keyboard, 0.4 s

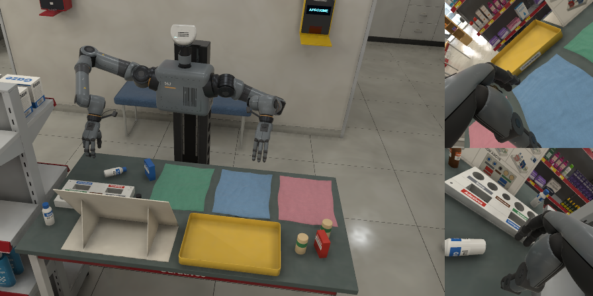R -553 1074 1578, 0 100 -1, -18 -1 -98, 64, tips 17 6 124, 27 87 125, 6 87 125, -13 40 67. L 207 1003 1512, 0 100 0, 19 0 98, 96, tips 17 13 122, 29 -106 123, 6 -107 125, -18 -107 121. Base. Camera 1200, 2 55 84, 100 -4 0

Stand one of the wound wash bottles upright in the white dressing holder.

B -30 0 0.0
